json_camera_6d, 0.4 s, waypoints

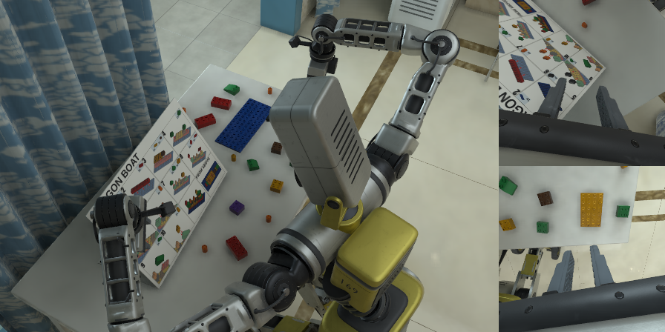R 197 -227 1507, 0 61 79, 32 -75 58, 25. L -232 150 1151, 8 32 94, 3 95 -32, 45. Base. Camera 1274, 0 -61 -79
{"right": {"position": [0.197, -0.227, 1.507], "rotation": [-0.947, -0.251, 0.200, 0.320, -0.750, 0.579], "gripper": 0.025}, "left": {"position": [-0.232, 0.150, 1.151], "rotation": [0.996, -0.059, -0.066, 0.035, 0.946, -0.321], "gripper": 0.045}, "base": [0.000, 0.000, 0.000]}

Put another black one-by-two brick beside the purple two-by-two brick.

{"right": {"position": [0.197, -0.227, 1.507], "rotation": [-0.950, -0.243, 0.195, 0.312, -0.752, 0.580], "gripper": 0.025}, "left": {"position": [-0.297, 0.183, 1.152], "rotation": [0.818, -0.573, -0.057, 0.561, 0.815, -0.145], "gripper": 0.045}, "base": [0.000, 0.000, -0.001]}
